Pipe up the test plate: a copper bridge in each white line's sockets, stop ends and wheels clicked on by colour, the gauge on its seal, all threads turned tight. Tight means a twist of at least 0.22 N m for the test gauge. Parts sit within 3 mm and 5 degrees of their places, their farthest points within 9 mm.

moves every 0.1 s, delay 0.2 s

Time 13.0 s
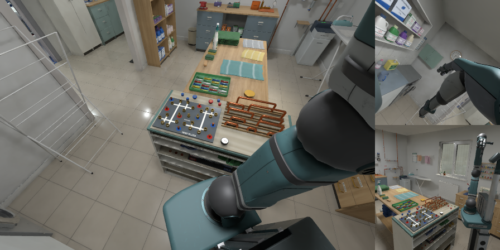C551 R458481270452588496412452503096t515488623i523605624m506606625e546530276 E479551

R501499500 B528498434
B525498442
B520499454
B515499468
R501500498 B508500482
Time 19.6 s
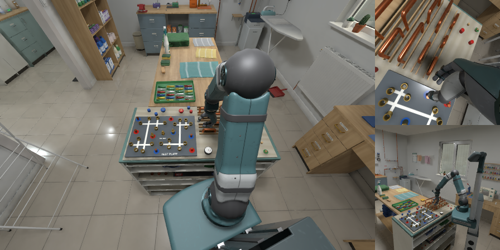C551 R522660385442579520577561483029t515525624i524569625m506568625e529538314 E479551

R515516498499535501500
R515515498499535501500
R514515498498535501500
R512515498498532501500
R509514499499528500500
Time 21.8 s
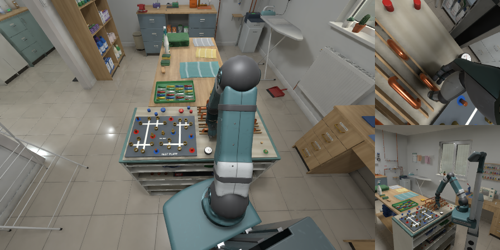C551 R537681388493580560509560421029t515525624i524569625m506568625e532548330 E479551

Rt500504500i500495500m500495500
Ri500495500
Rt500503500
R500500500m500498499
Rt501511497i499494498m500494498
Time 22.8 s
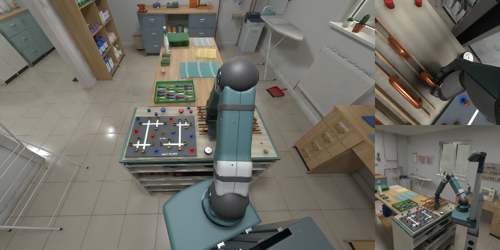C551 R537682389493580560509560421010t515534623i523559625m507558625e532549331 E479551

R496476499500497500500t501512496i499493498m499493497
R480476496500490500500t501511497i499494498m499494498
R462478492500482500500t501510497m499495498
R447483488500476500500t501509497i499495498
R438488486500474500500t501508498i499496499
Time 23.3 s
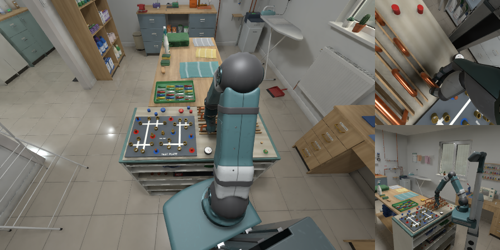C551 R530671388487580559517560422010t515534624i524559625m506558625e529544324 E479551

R434492486500472500500m500496498
R434494486500472500500
R433495486500472500500
R433495486500472500500t501507498m500496499
R433495487500472500500
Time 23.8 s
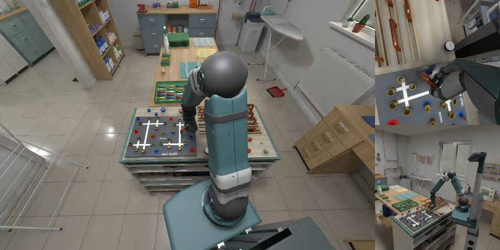C551 R496666381461580546552560439011t515533624i524559626m506558625e518540317 E479551

R433494487501473500500i500496499m500497499
R432494487501474500500t501506499i500497499
R432495486500474500500t501505499
R431497487500475500500t500504499i499498499
R432500488501476501500t500503499m500498499
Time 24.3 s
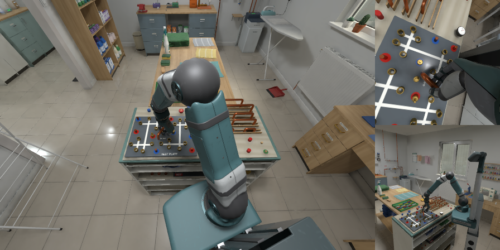C551 R460663373444580522574560471011t515533624i524559626m507559625e504542314 E479551

R437507488501477501500
R445515489501479500500
R461521494500484500500t501506498
R479523497500490501500t501508498i500497499m499497499
R492517499501495501500m499496498
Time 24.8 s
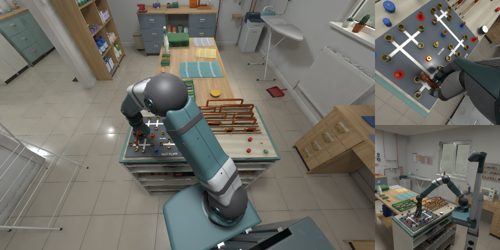C551 R429665366440580499580560501012t515532624i524559625m507558625e488550315 E479551

R498509500501498501500t501509498i499495499m500495498
Rm500495498
hold
R500500501500500500500t500507498
Rt500505499i500497499m500497499
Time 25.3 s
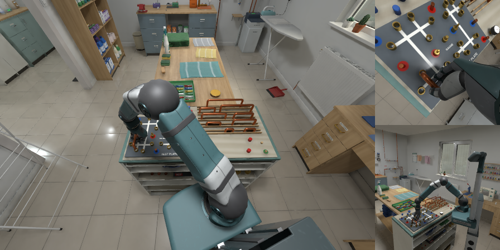C551 R423672365440579494579561510011t515533624i524559626m507558625e483555317 E479551

Rt500504499i500498499m500498499
Rt500503499
Rt500503499i500499499
Rt500502500i500499500m500499500
Rt501506498i500498499m500497499
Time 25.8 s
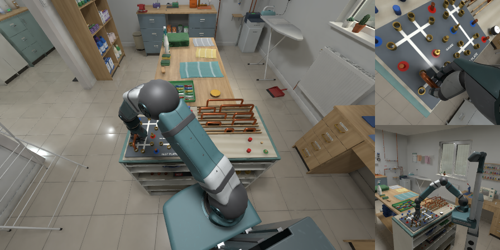C551 R423673366440579494579561510012t515532624i524559625m507559625e483556317 E479551

R501502500t501508498i499497499
R501505500t501506498
R501506500500501500500m499496498
R500504501t501507498i500496499
R500503500t501508498m499495498
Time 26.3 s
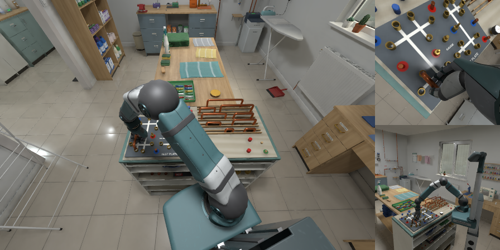C551 R424674366440579494579561510011t515533624i524559625m507559625e482556318 E479551

R500502500t501510497i499495499
R500502499m500495498
R501501499
R502501499t500508498
R502501500m500496498
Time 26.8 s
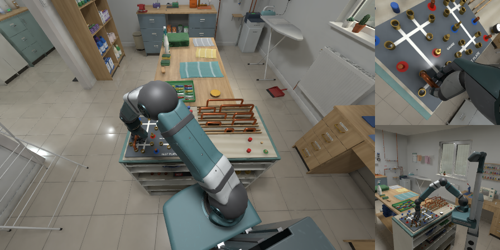C551 R423675366439579494579561509010t516533624i524559626m506558625e482557318 E479551

R500501501t500507499i500497499m500497499
R499501501t500506498
Ri500498499
R499500499t499504498m500498499
Rt499504499
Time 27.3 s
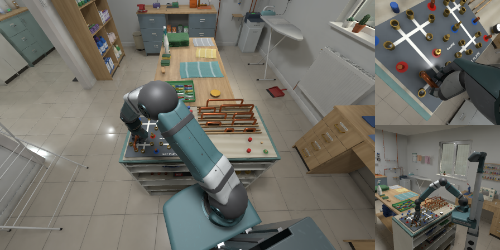C551 R424676366440579494579561509011t516533624i524559626m507558625e482557318 E479551

R501501498t500507498i499497499m499497499
R502501499t500512497i499495499m499495498
R502501501t500513497
R500500502
R499501502t500510497
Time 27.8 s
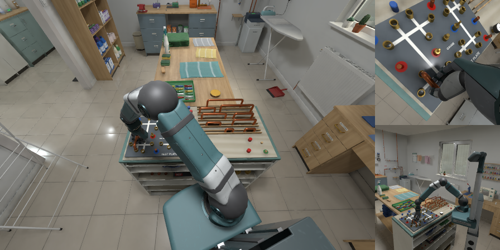C551 R424676365440579494579561509010t516533624i524558625m506557625e482557318 E479551

Rt500507498i499497499m500497499
R500501500t500505498i500498499m500498499
R500501499t500504499i500499499m500499499
Rt500503500m500499500
Rt500504499
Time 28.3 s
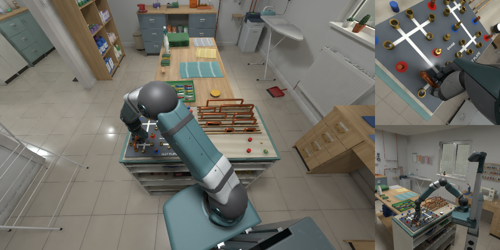C551 R424676366440579494579561509010t515533624i524558625m506558625e481557318 E479551

Rt500507498i499498499m500497499
Rt500505499i500498500m500498499
R499502501t500503499i500499500
R499503501t500504499i500498500
R499504500
R500503500t500502500m500499500
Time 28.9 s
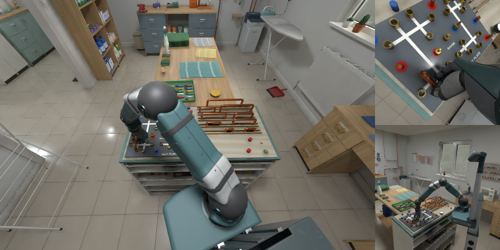C551 R424676366440579494579561509010t515533624i524559625m506558625e481558319 E479551

R501503500t500501500
R502503500
R501503501t500499500i500503500m500503500
R500502501
R499502500
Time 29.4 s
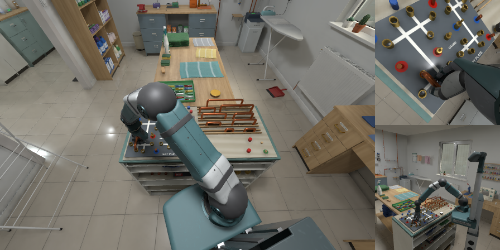C551 R423678366440579494579561509007t515534624i524557625m506556625e481559319 E479551

Rm500501501
R500501499
R501501499
hold
Rt500501500
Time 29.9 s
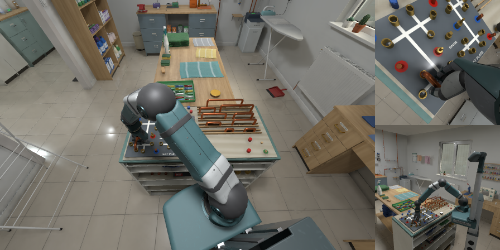C551 R423679366440579494579561509011t515534624i524560625m506559625e480559319 E479551

R500500501
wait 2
Rt500501500
Rt500494501i500506501m500507500
R500500500500499500500t500490500i500509500m500510499
Rm500508500
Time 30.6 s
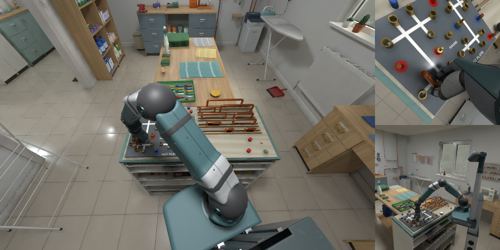C551 R423680366440579494579561509011t515534624i524560625m506559626e480559320 E479551

Rt500496500
R501499500
R503496500500501500500
R505492500
R507487502500501500500
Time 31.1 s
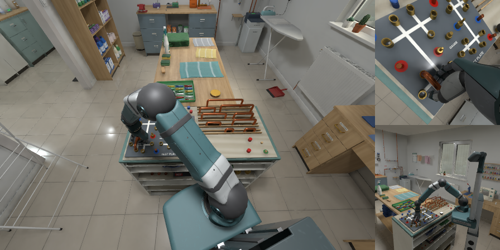C551 R423679366440579494579561510029t515525625i524569625m506569625e480559320 E479551

R507484503500502500500t500507500i500495500m500494500
R504489502i500489500m500488500
R500496500500500500500t500507500i500489500m500492500
Rt500506500i500495500m500494500
R499500500t500504500m500499500
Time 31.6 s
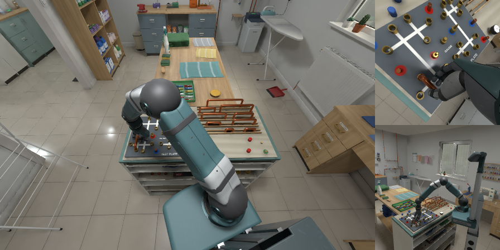C551 R426674367439579495579561508016t515530625i524561625m506561626e483555318 E479551

Rt501504498i499498499m500498499
Rt501505498i499497499m500497498
Rt500505498i499495499m500496498
Rm500496499
hold
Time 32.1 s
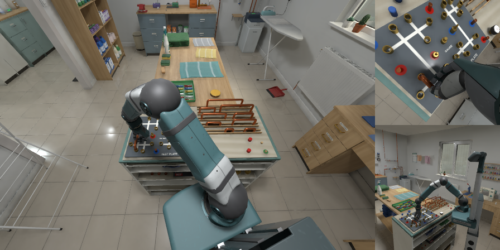C551 R426674367439579495579561508005t516538623i523558625m506557625e483556318 E479551

R499502500
R498505500
R498507500
R499508500
R500507500t501500500
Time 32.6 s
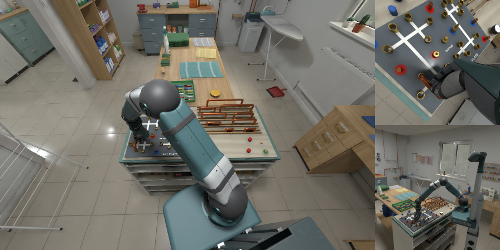C551 R425675367439579495579561508000t515539623i523554624m506554624e483556318 E479551

R500505500i501501500
R500505500t500499500m500501500
R499506500
R499506500m500501501
R499507500t500501501
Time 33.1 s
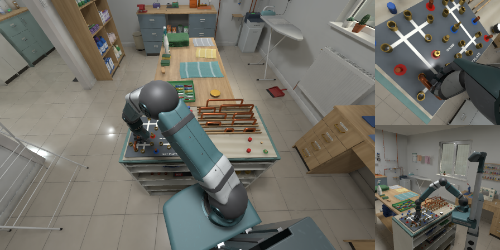C551 R425677367439579495579561508003t515537623i524555624m506554624e482557319 E479551

hold
R498506499t501502500
hold
Rt501502500i500502501m500502500
R498505499
R499501499t501502501
R500494500t501495501i500508500m500508500
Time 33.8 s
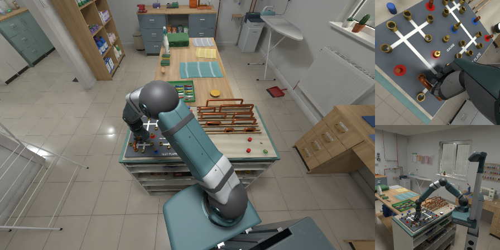C551 R425677367439579496579561508005t515535624i524556625m506555625e481558320 E479551

R506486500t500493500m500508500
R516480501500503500500t500492500
R535484504500508500500t500497499
R551493507500513500500t500495500i500505500m500505500
R560499508500517500500
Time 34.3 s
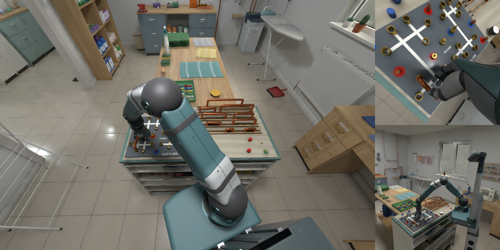C551 R429672367439579496579561507019t515530625i524564625m506564625e486553317 E479551

R564500507499519500500
R565501507499520499500
R565502507499520500500
R565502508500521500500
R565502508500522500500
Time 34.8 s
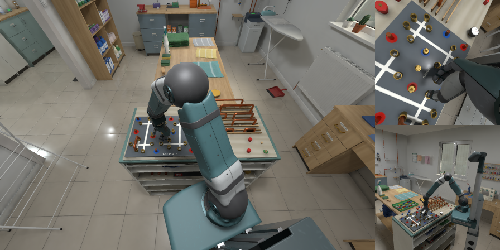C551 R456670370440579512578561486028t515525624i524569625m506569625e501545317 E479551

R565502508499523500500
R565502508499523500500
R564502508499523500500
R564502508500524500500
R564502508500525500500
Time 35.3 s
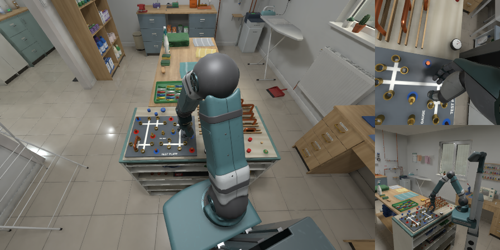C551 R495671375451580536564561453029t515525625i524569625m506569625e516541317 E479551

R564502509500525500500
R564502509500524500500
R564502510500524500500
R564502510500524500500
R563503509499523500500
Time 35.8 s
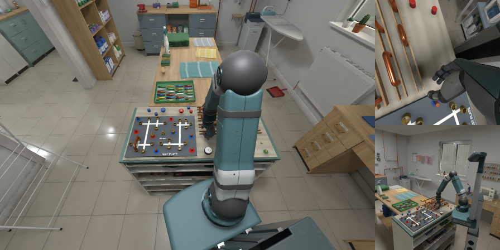C551 R530672379471580553538561430029t515525625i524569625m506569625e530541319 E479551

R559504509500521500500
R553505509500518500500
R540506506500514500500
R527506504500510500500
R514505503
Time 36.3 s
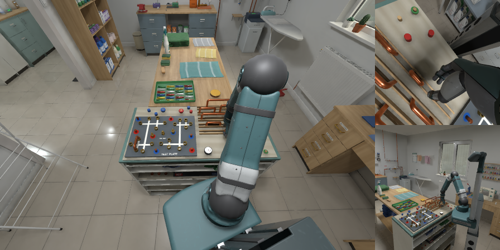C551 R562674384493580560509560420029t515525625i524569625m506569625e544545323 E479551

R506504502500502500500
R502502501
hold
hold
hold
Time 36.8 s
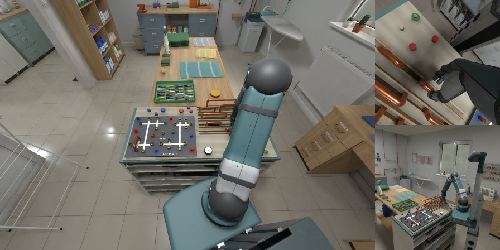C551 R570676385499580560501560420029t515525625i524569625m506569625e548547326 E479551

hold
R500503501
R500506503
R500508506
R500509508
R500509507
R499509506t500506500i500496500m500496500
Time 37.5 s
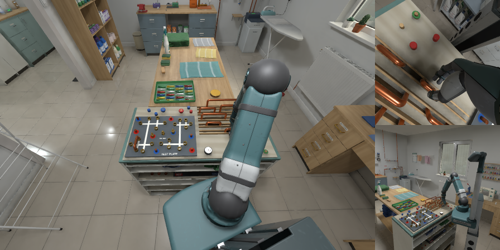C551 R570679386499580560501560420029t515525625i524569625m506569625e548549328 E479551

R500506505
R500504503t500506500i500495500m500496500
Rt500505500i500495500m500496500
Ri500495500m500496500
Rt500501500i500499500m500501500
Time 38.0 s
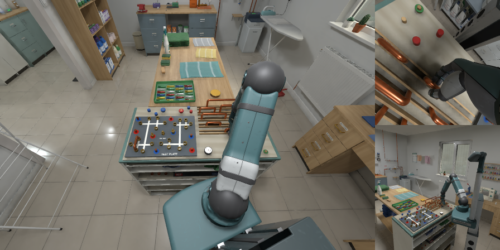C551 R570682389499580560501560420019t515531625i524565625m506565625e549552331 E479551

Rt500507498i499498499m500498499
Rt501514495i499495498m500495498
Rt502519493i499492497m500492497
R500499500t502519493i499491497m499492497
R500494500t502519492i498490496m499491496
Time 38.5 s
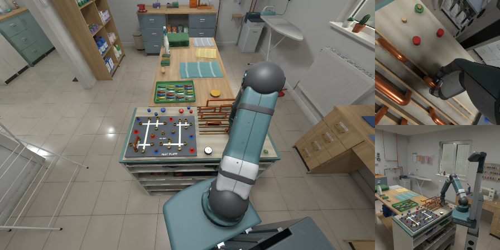C551 R570682389499580560501560420011t515535624i523561625m506561624e549552331 E479551

R500488499
R498482499501499500500t502518493
R494480498500497500500t502518493i499489497
R478483495500490500500t502519492m500491496
R462488491500483500500
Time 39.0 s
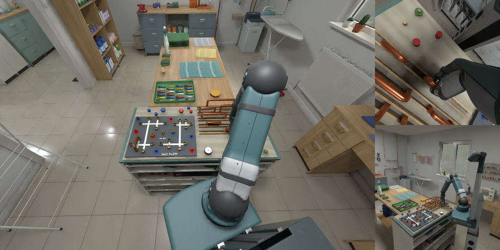C551 R570678389499580560501560420009t515537623i523560624m506561624e548550329 E479551

R447492487500477500500t502518493
R440493485500474500500t502516494i498490497m499492497
R437494484499472500500t502515495i498491497
R437494484499471500500t502514495i499492497m499493497
R436495484500470500500t501513496
